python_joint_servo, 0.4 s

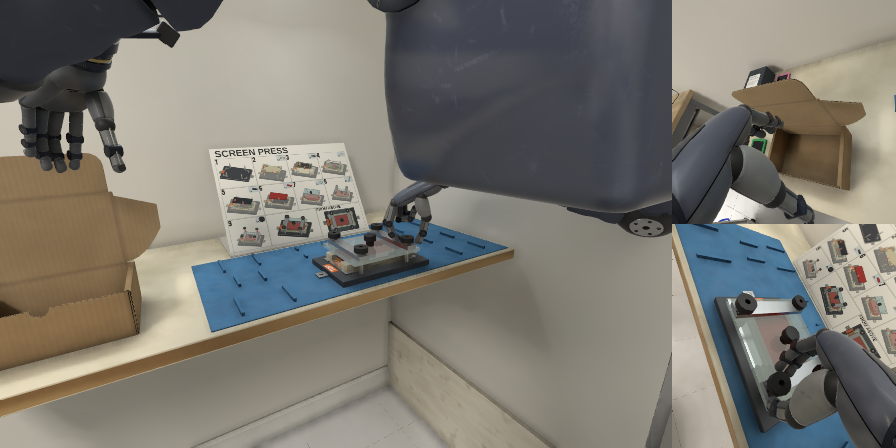R joints 5 35 -19 124 40 -75 -4, 427 -166 71, 0 0 -100, 77 64 0, 32, tips 15 23 124, 23 70 125, 7 71 125, -10 40 66, -22 39 60. L joints 31 60 -14 128 41 -111 65, 463 375 267, 0 0 -100, -81 -58 0, 96, tips 15 12 123, 21 -106 124, 4 -106 125, -13 -107 122, -28 -104 102. Torso joints 759. Camera -114 298 301, 85 -45 -27, -48 -88 -3
right.servo_j([0.082, 0.603, -0.331, 2.172, 0.698, -1.313, -0.071])
right.gripper.move(0.032)
right.move_thumb(0.015, 0.023, 0.124)
right.move_index(0.023, 0.070, 0.125)
right.move_middle(0.007, 0.071, 0.125)
right.move_ring(-0.010, 0.040, 0.066)
right.move_little(-0.022, 0.039, 0.060)
left.servo_j([0.546, 1.044, -0.237, 2.236, 0.716, -1.936, 1.131])
left.gripper.move(0.096)
left.move_thumb(0.015, 0.012, 0.123)
left.move_index(0.021, -0.106, 0.124)
left.move_middle(0.004, -0.106, 0.125)
left.move_ring(-0.013, -0.107, 0.122)
left.move_little(-0.028, -0.104, 0.102)
torso.move(0.759)

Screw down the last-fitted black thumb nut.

right.servo_j([0.082, 0.603, -0.333, 2.170, 0.696, -1.311, -0.073])
right.gripper.move(0.007)
right.move_thumb(0.019, 0.057, 0.112)
right.move_index(0.022, 0.054, 0.121)
right.move_middle(0.006, 0.055, 0.119)
right.move_ring(-0.010, 0.040, 0.063)
right.move_little(-0.021, 0.039, 0.057)
left.servo_j([0.546, 1.043, -0.237, 2.235, 0.716, -1.936, 1.130])
